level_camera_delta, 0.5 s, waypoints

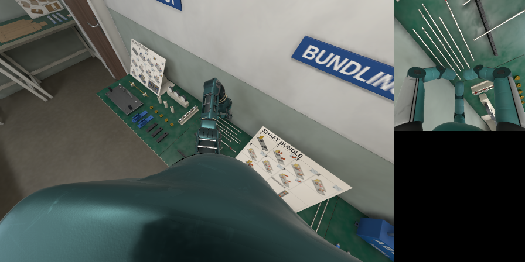R 140 681 468, -1 100 0, -98 -1 21, 18, tips 0 -17 136, 15 9 136, -15 9 136. Base. Camera 1633, 0 88 47, 100 0 0

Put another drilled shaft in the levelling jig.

R501635499500500499501t500500500i500500500m500500500 B500500500
